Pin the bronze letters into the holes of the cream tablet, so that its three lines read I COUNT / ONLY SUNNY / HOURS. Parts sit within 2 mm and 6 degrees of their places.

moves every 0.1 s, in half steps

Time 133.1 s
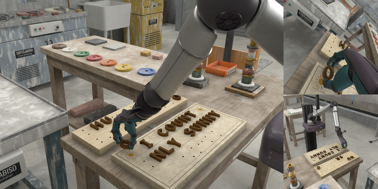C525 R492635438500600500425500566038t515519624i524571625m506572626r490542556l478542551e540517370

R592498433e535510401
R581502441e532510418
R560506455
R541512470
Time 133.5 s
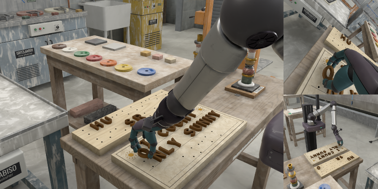C525 R506635428499600500425500567038t515519624i524571625m506572626r490542556l478542551e545519354

R525510484
Re503514481
hold
hold
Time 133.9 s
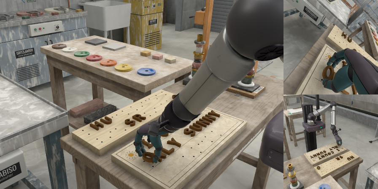C525 R509637425500600500425500566038t515519624i524571625m506572626r490542556l478542551e546522350

hold
hold
R502500501
R502504501500498500500
R503508499500496500500
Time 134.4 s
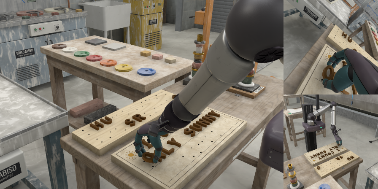C525 R509637426500600500425500566038t515519624i524571625m506572626r490542556l478542551e546522350

R503510499
R503512499
R502512501
R502514501
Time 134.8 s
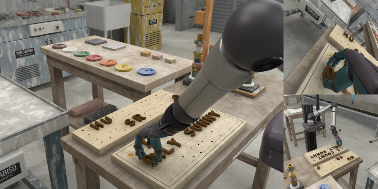C525 R509640425500600500424500565038t515519624i524571625m506572626r490542556l478542551e545525350

R502512501
R503512499
R503512499
hold
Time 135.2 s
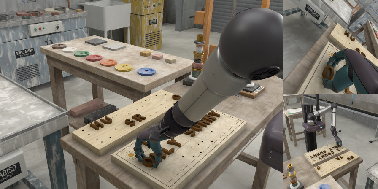C525 R509642425500600500424500565038t515519624i524571625m506572625r490542556l478542551e544528349

hold
R502498501
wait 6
R503498499t500507499i499497499m500496499r500501500
Rt500501500i500499500m500499500r500501500
R503496499t500498500i500502500m500502500r500499500
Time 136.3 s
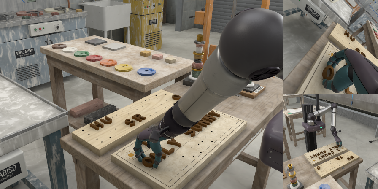C525 R509642425500600500424500565040t515517624i524572625m506573626r490543556l478542551e544528349

R503494499t500497500i500504500m500504500r500499500
R502482501t500493500i500510500m500509500r500499501l500499501
R502470501r500499502
R501468503t500497500r500499506l500499504
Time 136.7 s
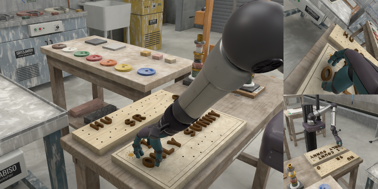C525 R509639425500600500424500565055t515511624i524581626m506581626r490541558l478541552e545526349

R500476509r500499505
R495484531t500501500l501499506
R487490554r500500502l501499504
R477494585r500500502l501499504
